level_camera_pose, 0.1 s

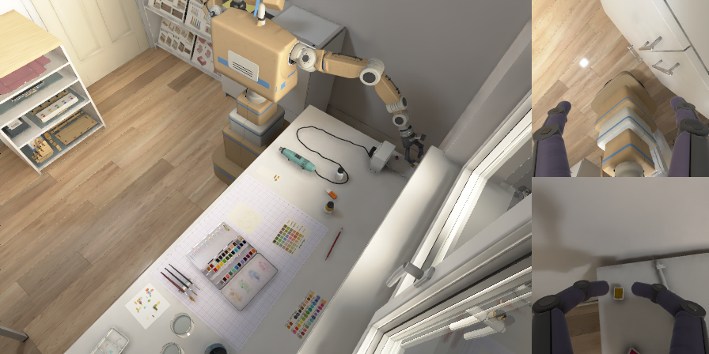R 773 1351 995, 47 71 -52, -75 0 -66, 26, tips 0 -21 130, 0 21 131. L -132 1230 1903, 0 100 0, 98 0 22, 126, tips 0 75 146, 0 -74 147. Base. Camera 1406, 2 84 55, 100 -2 0
R693838499547571448425500434026t500500500i500500500 L467808726500600500598500522126t500500500i500500500 B500500500

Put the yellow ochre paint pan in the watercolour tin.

R693839499i500499500
